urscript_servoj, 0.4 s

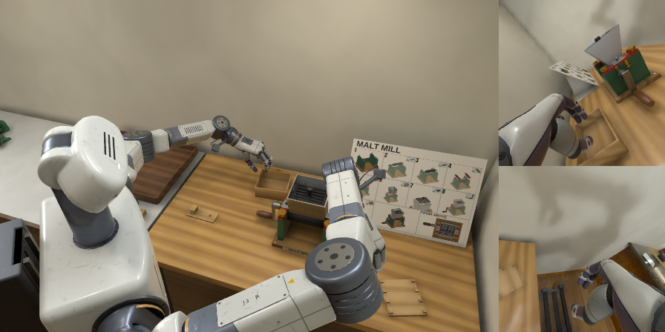R joints 110 12 -112 78 93 -109 145, 586 -120 1026, 0 0 -100, 6 -100 0, 35, tips 15 22 125, 24 72 125, 6 72 126, -10 41 66, -21 39 60. L joints 40 65 -44 58 132 -55 -79, 595 495 846, 26 -24 -94, -70 62 -35, 32, tips 15 -24 124, 24 -70 126, 6 -70 125, -10 -40 66, -22 -39 60. Torso joints 669. Base. Camera 139 -543 1780, 29 72 -63, 92 -39 -3
servoj([1.9247, 0.2121, -1.9531, 1.3602, 1.6149, -1.8988, 2.5252]) # right
rq_move(162) # right
set_thumb([0.015, 0.022, 0.125]) # right
set_index([0.024, 0.072, 0.125]) # right
set_middle([0.006, 0.072, 0.126]) # right
set_ring([-0.010, 0.041, 0.066]) # right
set_little([-0.021, 0.039, 0.060]) # right
servoj([0.6923, 1.1332, -0.7640, 1.0204, 2.3045, -0.9563, -1.3853]) # left
rq_move(171) # left
set_thumb([0.015, -0.024, 0.124]) # left
set_index([0.024, -0.070, 0.126]) # left
set_middle([0.006, -0.070, 0.125]) # left
set_ring([-0.010, -0.040, 0.066]) # left
set_little([-0.022, -0.039, 0.060]) # left
set_torso([0.669])
set_base([0.000, 0.000, 0.0000])

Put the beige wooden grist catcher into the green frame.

servoj([1.9237, 0.2122, -1.9537, 1.3612, 1.6145, -1.8981, 2.5262]) # right
set_thumb([0.015, 0.021, 0.125]) # right
set_index([0.024, 0.072, 0.126]) # right
set_middle([0.006, 0.072, 0.125]) # right
servoj([0.7108, 1.0918, -0.8087, 0.9003, 2.3056, -0.9399, -1.4369]) # left
set_middle([0.006, -0.071, 0.125]) # left
set_ring([-0.010, -0.040, 0.067]) # left
set_little([-0.021, -0.039, 0.060]) # left
